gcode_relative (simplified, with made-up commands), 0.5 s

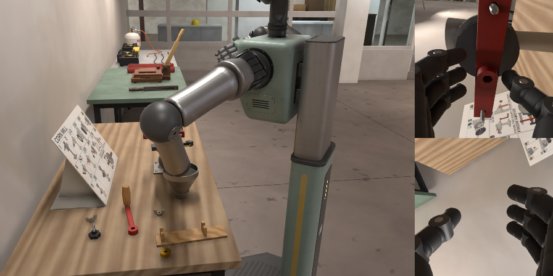R 461 -404 416, 68 53 -51, -38 85 38, 50, tips 0 -35 145, 23 33 146, 0 33 147, -23 33 147. L 422 164 203, 64 -77 0, 0 0 -100, 38, tips 0 29 145, 23 -27 146, 0 -27 147, -23 -27 146. Base. Camera -348 1242 696, 44 -82 -36, -88 -48 1

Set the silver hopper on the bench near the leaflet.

T1 G91 G1 X0.0 Y-0.1 Z0.0 A0.0 B0.0 C0.0 S50.1
T2 G91 G1 X-29.8 Y47.8 Z7.8 A1.1 B1.2 C0.1 S38.0
